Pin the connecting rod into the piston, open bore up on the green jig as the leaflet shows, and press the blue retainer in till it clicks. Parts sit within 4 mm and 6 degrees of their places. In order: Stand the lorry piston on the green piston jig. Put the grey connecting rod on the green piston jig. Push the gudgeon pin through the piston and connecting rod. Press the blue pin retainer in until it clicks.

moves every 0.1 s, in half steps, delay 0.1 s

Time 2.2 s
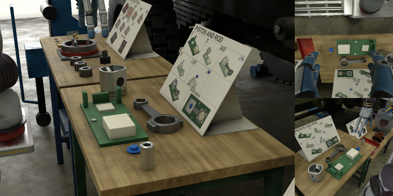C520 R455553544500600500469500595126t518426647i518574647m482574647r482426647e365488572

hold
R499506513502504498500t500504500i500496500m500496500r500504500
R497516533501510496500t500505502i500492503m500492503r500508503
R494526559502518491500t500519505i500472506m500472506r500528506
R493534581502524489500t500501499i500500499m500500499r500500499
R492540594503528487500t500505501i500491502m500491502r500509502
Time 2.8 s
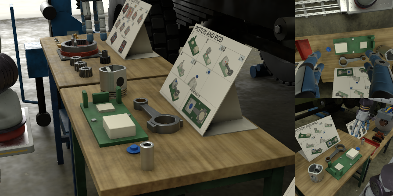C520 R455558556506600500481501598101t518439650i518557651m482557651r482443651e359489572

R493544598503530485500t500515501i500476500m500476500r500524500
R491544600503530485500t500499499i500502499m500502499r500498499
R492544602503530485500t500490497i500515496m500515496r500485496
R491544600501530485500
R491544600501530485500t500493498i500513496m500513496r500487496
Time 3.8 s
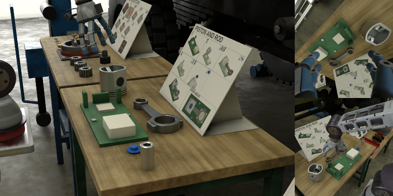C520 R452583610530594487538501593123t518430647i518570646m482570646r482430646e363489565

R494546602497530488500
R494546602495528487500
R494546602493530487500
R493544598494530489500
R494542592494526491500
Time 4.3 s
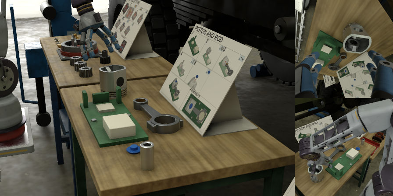C520 R450595638535589472562500578123t518430647i518570646m482570646r482430646e382491589

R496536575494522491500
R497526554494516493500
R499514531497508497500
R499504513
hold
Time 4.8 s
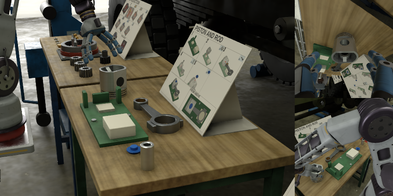C520 R449600650535586464572500570123t518430647i518570646m482570646r482430646e389495604

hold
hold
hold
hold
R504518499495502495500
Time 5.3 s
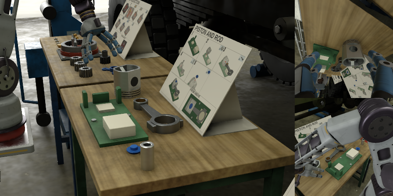C520 R449600650535586464571500570123t518430647i518570646m482570646r482430646e388495604

R507536496489502488500
R513552495482500483500
R516560490479500480500
R523564483482500482500
R525556476486500485500
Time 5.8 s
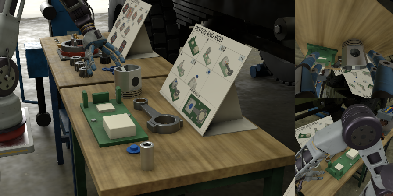C520 R454614648547574451572500569123t518430647i518570646m482570646r482430646e394502617

R525544476492500492500
R522532479497500497500
R518524480m500497501
R513518485
R506510490m500495502
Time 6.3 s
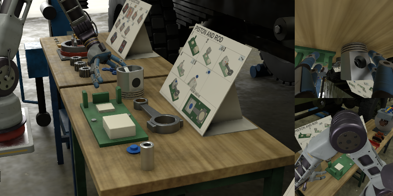C520 R459622642550570449572499570123t518430647i518570646m482573645r482430646e398506622

R503504495m500494503
Rm500493503
Rm500492503
Rm500492503
Rm500491503
Rm500490503
hold
R498498498m500489503
R490486508
R478468521m500489503
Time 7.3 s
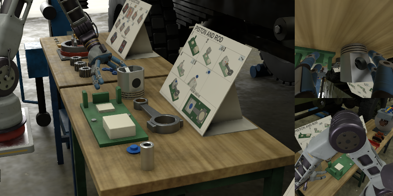C520 R459621643550570449572500570123t518430647i518570646m482567647r482430646e398506622

R465450534m500495501
R458440542m500504499
R462442541m500507498
R476452532498504500500
R506464517498506500500
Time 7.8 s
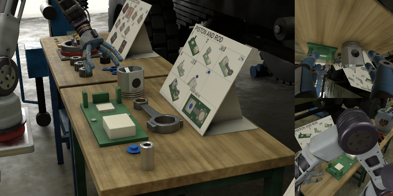C520 R449607652549570448573500569123t518431647i518570646m482568647r482430646e390502619

R536476504500508500500
R564480492500512500500
R579480485500514500500
R576490483500514500500
R560504485498512498500
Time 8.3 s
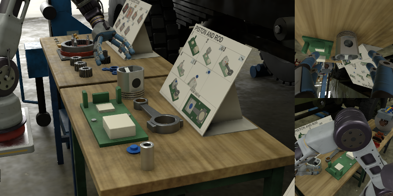C520 R465602650543570443580500560123t518431647i518570646m482569647r482430646e399505619

R540534485498510498500
R525558482500512500500
R521572475500510500500
R522570469500508500500
R518554469
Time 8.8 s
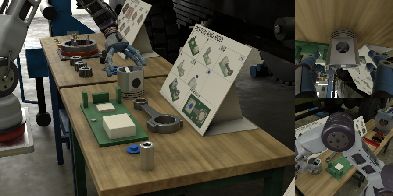C520 R473616644537570438585501552123t518431647i518570646m482569647r482430646e408512625

R515534474
R510522479
R509516484
R507508492
R502502498
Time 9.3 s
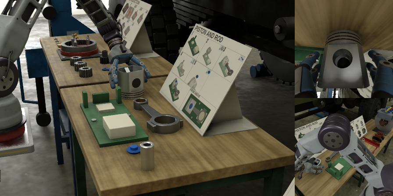C520 R476623639536570438586501552123t518431647i518570646m482569647r482430646e412513625

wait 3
Rt500504500i500496500m500496500r500504500
Rt500508500i500492500m500493500r500508500
Rt500510500i500490500m500490500r500510500
Rt500509500i500489500m500490500r500511500
Rt500507500i500489500m500489500r500511500
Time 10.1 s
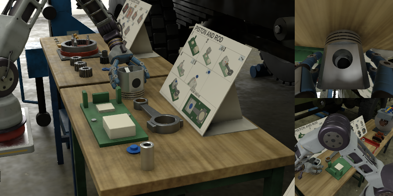C520 R476623639537570438586501552105t518440647i518561647m482560647r482439646e412513625

Rt500505500i500489500m500489500r500511500
Rt500501501i500490501m500491501r500511501
Rt500517502i500467499m500468499r500534499
Rt500534499i500447490m500448490r500555490
Rt500539496i500442486m500442486r500561486
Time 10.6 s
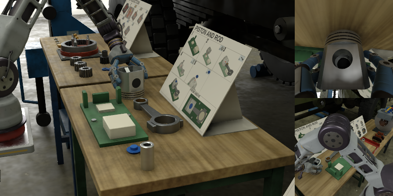C520 R476623639537570438586501552095t518443648i518554647m482553647r482444646e412513624

Ri500442486m500443486
Rt500538496
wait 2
R500482500502502502500
R500462500509502504500
R499446496516502509500
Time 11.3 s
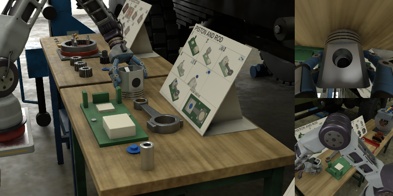C520 R476620639535573441586501551093t519444648i518554647m482553647r482445646e411511622

R496438493523504513500
R495440487528506516500
R493446479531506518500
R492452473531506518500
R489454468531506518500
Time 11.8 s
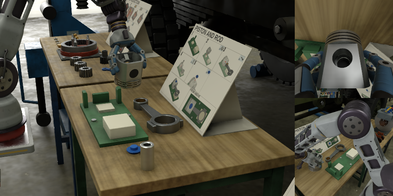C520 R474607635520590461588501547093t519444648i518554647m482553647r482444646e405500604

R486458466533506517500
R486462462532506515500
R485468458532506515500
R484472456533506517500
R484476456533506517500
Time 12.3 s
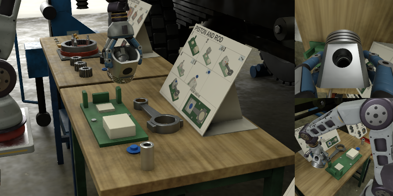C520 R470600625504599489590501543093t519444648i518553647m482553647r482444646e397493588

R481482453532506515500
R481488453532506515500
R481492451532506515500
R483496452534506515500
R481500451534506515500
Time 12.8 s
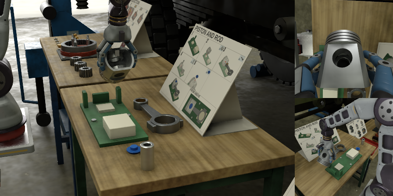C520 R464599613490597520592502538093t519444648i518553647m482553647r482444646e392491577

R481502451534506515500
R481502451534504515500
R481502453534504515500
R481504453532506514500
R482504455532506514500
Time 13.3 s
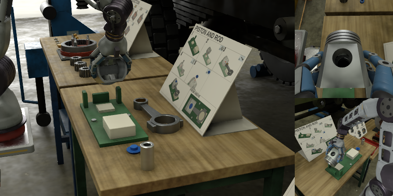C520 R458601601480584550594502534093t519444648i518553647m482553647r482444646e396491570

R483502459529504512500
R487500468523504509500
R491498479516502507500
R495496489509500504500
hold
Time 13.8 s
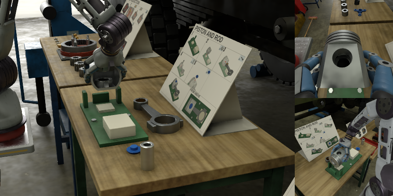C520 R455602595476572565595502532093t518444648i518553647m482553647r482444646e401493565

hold
hold
hold
R500518500507500503500
R502544500511500504500
R502560502511502504500
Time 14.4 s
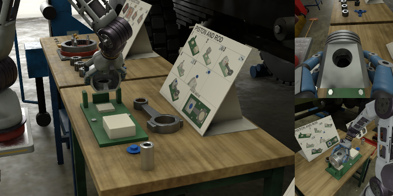C520 R455607595475570567595503532093t518444648i518553647m482553647r482444646e407495564

R498560502
R498550502502500502500
R500532500
R500520498
R500514498
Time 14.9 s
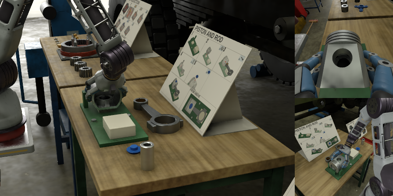C520 R455620596475568569595503532093t518444648i518553647m482553647r482444646e418500562

R500506498
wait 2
R500506500t500519501i500469498m500470498r500533499
Rt499500500i500500501m500500501r500500501
Rt500499500i500501500
Rm500501500r500499500
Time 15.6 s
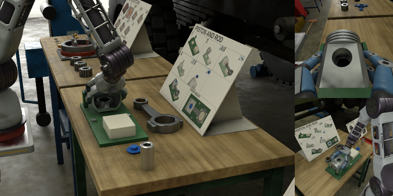C520 R455621596475568569595502532098t519442647i518555647m482554647r482442647e419501562

Rt500501500i500500499
Rt500500501i500500501m500501500
Rt500496500i500504501m500505500r500496500
Rt500493499i500508500m500508500r500493500
Rt500493499i500508500m500509500r500492500
Rt500496499r500495500
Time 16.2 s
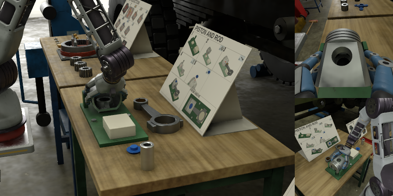C520 R455622596475567569595503532109t519436647i518562647m482560647r482437647e420501562

Rt500499500r500499500
R500496500t500501500
R502478491495500497500
R508460480491498496500
R514450468484496493500
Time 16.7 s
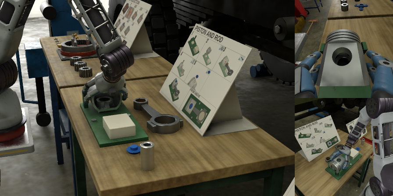C520 R456618594475569568595502532115t519434647i518566647m482565647r482435647e415499562

R522454460477496491500
R534466451473496490500
R548488448469496488500
R557504453468494486500
R565514461468494486500
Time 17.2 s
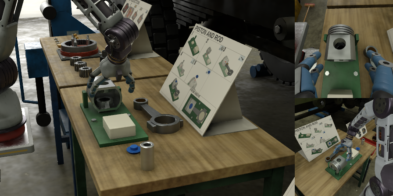C520 R465611581481585548594501535115t519434647i518566647m482565647r482435647e408495564

R572520474466494485500
R576520490466494485500
R578522499468496485500
R579522505468496485500
R574518508470496484500
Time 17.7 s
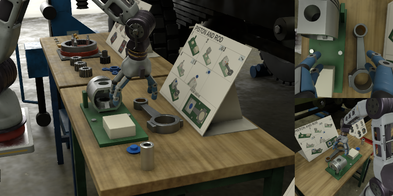C520 R485616576491598520592501540115t519434647i518566647m482565647r482435647e417499569

R565516508474496485500
R548512504479496490500
R533510503486498493500
R517504502
R504502501498500498500
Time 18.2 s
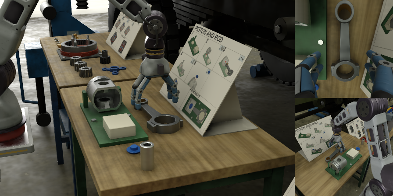C520 R499620577500600501591500542115t519434647i518566647m482565647r482435647e423503573

hold
hold
hold
R500516498t500504500i500498500m500498500r500503500
R499532496t500507500i500494500m500495500r500507500
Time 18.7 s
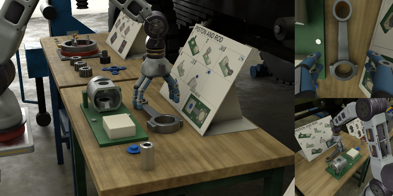C520 R499621577500600500591500542114t519435647i518565647m482565647r482435647e424503573

R500542498t500510500i500491500m500492500r500510500
R498542498t500509500i500489500m500490500r500511500
R498536498t500507500i500489500m500490500r500511500
R500524498t500505500i500489500m500490500r500511500
R500520500t500505500i500489500m500490500r500511500
